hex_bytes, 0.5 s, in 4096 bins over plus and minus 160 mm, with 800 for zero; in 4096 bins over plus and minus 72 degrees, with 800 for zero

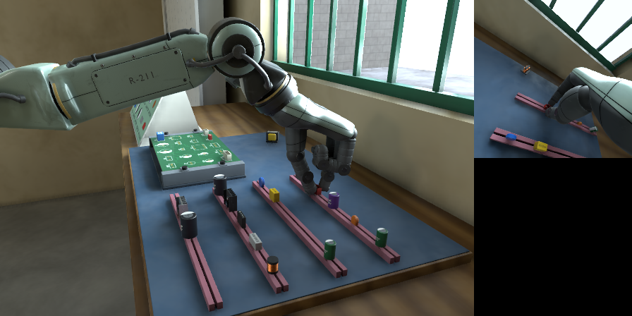R 129 245 533, 7 100 2, 98 -8 19, 0, tips 19 43 149, 22 68 151, 8 52 80, -13 50 71. Base. Camera 291, -1 35 94, 100 2 0

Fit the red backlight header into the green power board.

8FC6675D3800800800FFF80080080080080080080080F7EE80080D7E6800800800
